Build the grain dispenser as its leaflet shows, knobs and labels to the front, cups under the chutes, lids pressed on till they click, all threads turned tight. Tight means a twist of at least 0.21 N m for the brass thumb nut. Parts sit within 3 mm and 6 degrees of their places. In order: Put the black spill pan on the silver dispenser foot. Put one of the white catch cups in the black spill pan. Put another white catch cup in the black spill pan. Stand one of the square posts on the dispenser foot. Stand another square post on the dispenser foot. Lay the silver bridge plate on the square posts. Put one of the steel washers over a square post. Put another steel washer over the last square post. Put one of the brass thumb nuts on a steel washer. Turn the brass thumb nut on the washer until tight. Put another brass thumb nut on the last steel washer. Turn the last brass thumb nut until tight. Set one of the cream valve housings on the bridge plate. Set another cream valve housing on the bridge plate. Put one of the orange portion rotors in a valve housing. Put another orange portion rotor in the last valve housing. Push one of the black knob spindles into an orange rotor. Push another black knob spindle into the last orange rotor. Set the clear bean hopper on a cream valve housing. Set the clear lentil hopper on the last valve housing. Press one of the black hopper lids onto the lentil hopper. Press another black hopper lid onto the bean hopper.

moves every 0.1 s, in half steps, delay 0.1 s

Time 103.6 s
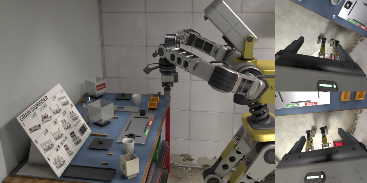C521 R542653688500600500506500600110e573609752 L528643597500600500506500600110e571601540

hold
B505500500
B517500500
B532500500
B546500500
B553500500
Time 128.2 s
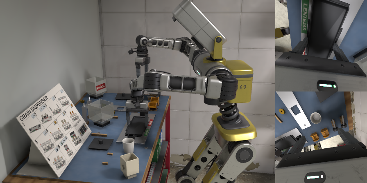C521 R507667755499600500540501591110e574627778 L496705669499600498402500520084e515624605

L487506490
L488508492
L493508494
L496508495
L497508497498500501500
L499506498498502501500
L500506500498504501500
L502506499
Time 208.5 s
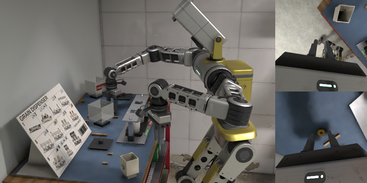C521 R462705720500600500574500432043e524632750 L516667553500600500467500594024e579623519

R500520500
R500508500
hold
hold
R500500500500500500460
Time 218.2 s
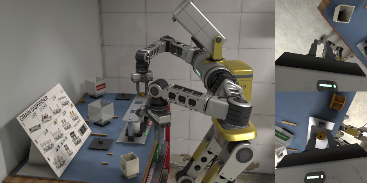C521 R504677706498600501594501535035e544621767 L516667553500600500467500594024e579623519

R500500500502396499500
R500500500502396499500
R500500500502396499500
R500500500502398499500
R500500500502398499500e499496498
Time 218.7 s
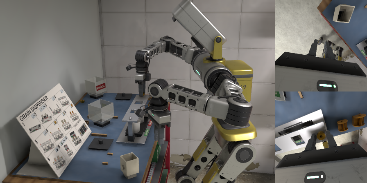C521 R504677706499600501513499599035e544622767 L516667553500600500467500594024e579623519

R500500500502396499500
R500500500501398497500
R500500500501432497500
R500500500500474500500
hold
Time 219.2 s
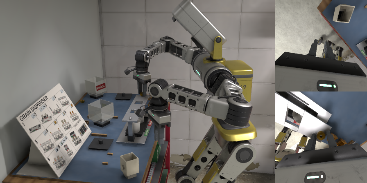C521 R504677706499600501446498584035e544622767 L516667553500600500467500594024e579623519

R500500500500500500486
hold
hold
hold
R500500500500504500500
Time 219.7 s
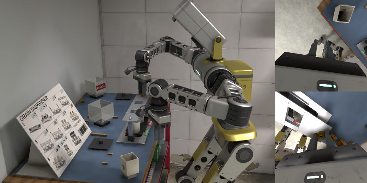C521 R504677706499600501446498584026e544622767 L516667553500600500467500594024e579623519

R500500500500536500494
R500500500498576501500
R500500500499598503500e503492501
R500500500499602503500
R498500501498604501500
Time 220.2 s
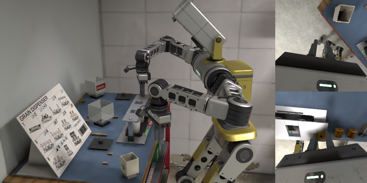C521 R505677706499600501500499600026e544621767 L516667553500600500467500594024e579624519

R498500501498604501500
R500500500499604503500
R500500500499604503500e503498503
R500500500499604503500
R498500501499604503500
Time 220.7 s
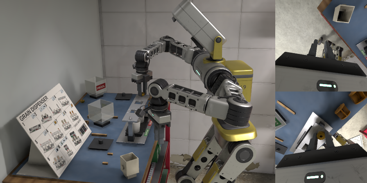C521 R505677706499600501589500546026e543621766 L516667553500600500467500594024e579623519

R498500501499602503500e503492501
R498500501499602503500
R500500500499604503500
R500500500499604503500
R498500501500604504500
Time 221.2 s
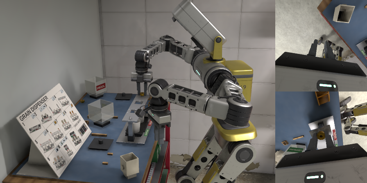C521 R505677706500600501592501461026e543620766 L516667553500600500467500594024e579623519

R498500501499604503500
R498500501499604503500e503494501
R500500500499604503500
R500502500501602502500
R500502500501602502500
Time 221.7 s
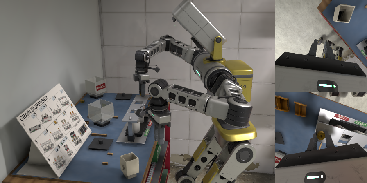C521 R504677706499600501510501400026e544620766 L516667553500600500467500594024e579624519

R500500500499604503500e503494501
R500500500499604503500
R498502501499604503500
R498502501498604501500
R500502500498604501500e499496498
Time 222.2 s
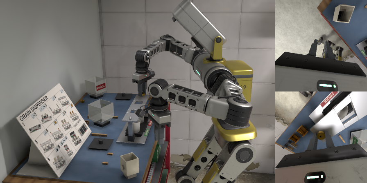C521 R504677706499600501422500437026e544619766 L516667553500600500467500594024e579624519

R500502500499604503500
R500502500499604503500
R500500500499600503500
R498500501498568501500
R498500501499526503500
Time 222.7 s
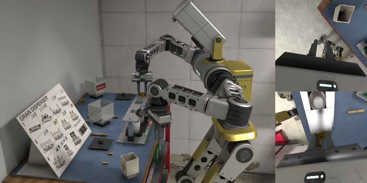C521 R505677706499600502401499516026e544619766 L516667553500600500467500594024e579623519

R498500501499506503500
hold
R498500501501500502510
hold
hold
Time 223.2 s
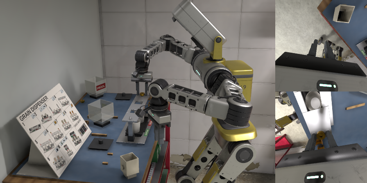C521 R504677706499600501402498522036e544619766 L516667553500600500467500594024e579623519

hold
R502500499500496500500
R502500499500464500500e503494501
R500500500501424497500
R500500500501402497500
R499502498502398499500
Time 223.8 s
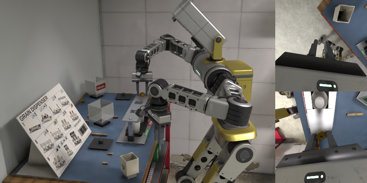C521 R504677706499600501401499483036e544619766 L516667553500600500467500594024e579623519

R500500500500396500500
R500500500502396499500e500500500
R500500500502398499500
R500500500502396499500
R500500500502396499500e499498498
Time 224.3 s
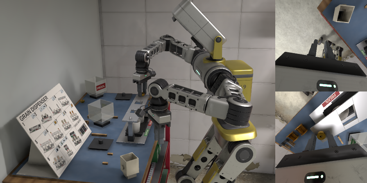C521 R504678706499600501459501409036e544620766 L516667553500600500467500594024e579623519

R500500500502396499500
R500500500501398497500
R500500500501398497500
R500500500502396499500e500498500
R500500500502396499500
